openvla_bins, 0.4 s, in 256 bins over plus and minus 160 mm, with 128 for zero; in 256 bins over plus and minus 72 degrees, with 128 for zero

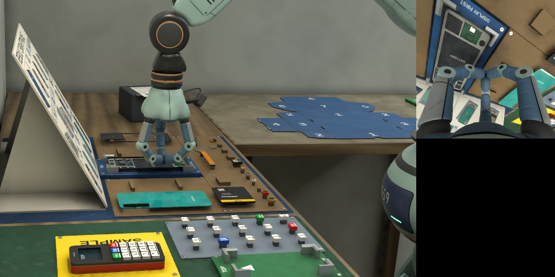R -87 46 1342, -6 96 27, 23 27 -93, 5, tips 0 -10 132, 9 6 132, -10 5 132. Base. Camera 435, 6 -96 -26

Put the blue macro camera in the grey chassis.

83 123 140 128 127 128 6 128 128 128 128 128 128 128 128 128 128 128 128
